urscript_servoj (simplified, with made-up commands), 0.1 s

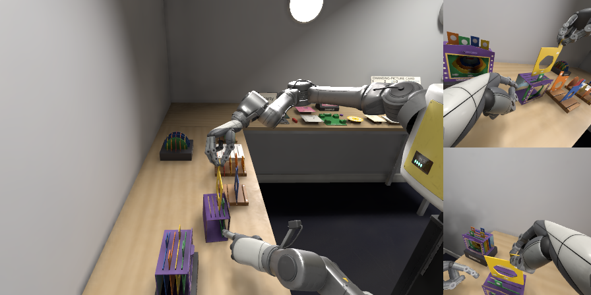R joints 56 66 -57 117 52 -41 78, 685 -159 1094, 6 55 -83, 99 9 14, 0, tips 17 43 134, 25 57 135, 7 56 135, -11 46 60. L joints 44 47 -70 109 29 -24 96, 605 5 927, -14 -75 -64, -98 19 -1, 0, tips 27 -85 102, 31 -119 131, 6 -43 70, -10 -40 64. Torso joints 777. Base. Camera 712 522 1496, -4 -89 -46, -100 4 2
right: servoj([0.9691, 1.1528, -1.0006, 2.0364, 0.9071, -0.7132, 1.3538])
right: rq_move(255)
right: set_thumb([0.017, 0.043, 0.134])
right: set_index([0.025, 0.057, 0.135])
right: set_middle([0.007, 0.056, 0.135])
right: set_ring([-0.011, 0.046, 0.060])
left: servoj([0.7623, 0.8231, -1.2137, 1.9071, 0.4989, -0.4247, 1.6733])
left: rq_move(255)
left: set_thumb([0.027, -0.085, 0.102])
left: set_index([0.031, -0.119, 0.131])
left: set_middle([0.006, -0.043, 0.070])
left: set_ring([-0.010, -0.040, 0.064])
set_torso([0.777])
set_base([0.000, 0.000, 0.0000])

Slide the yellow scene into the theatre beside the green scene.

right: servoj([0.9567, 1.1387, -1.0012, 2.0330, 0.8846, -0.7126, 1.3613])
right: set_thumb([0.016, 0.055, 0.129])
right: set_index([0.024, 0.051, 0.133])
right: set_middle([0.007, 0.052, 0.132])
right: set_ring([-0.011, 0.045, 0.061])
left: set_thumb([0.028, -0.086, 0.103])
left: set_middle([0.005, -0.043, 0.070])
set_base([0.000, 0.000, 0.0003])
